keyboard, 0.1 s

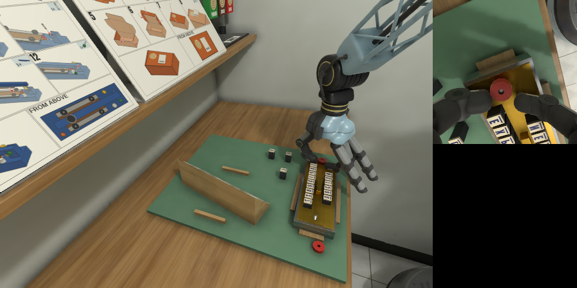R 274 458 531, 0 100 0, 66 0 -75, 23, tips 0 -26 158, 30 124 157, 0 20 159, -30 122 159. Camera 511, -4 56 83, 100 8 0

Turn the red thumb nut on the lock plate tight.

> d4 f1 w2 z2 middle 0 3 1
